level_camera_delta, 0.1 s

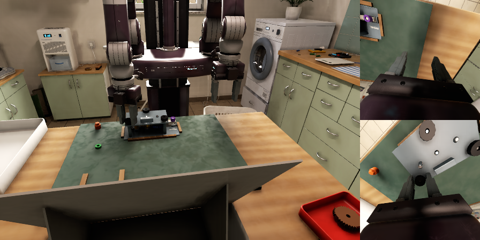R -175 361 633, 0 100 0, 97 0 -24, 32. L 157 296 683, 0 100 0, 99 0 17, 65. Base. Camera 444, 0 49 87, 100 -1 0

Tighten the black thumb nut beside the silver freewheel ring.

R500500500500454500500 B500500500
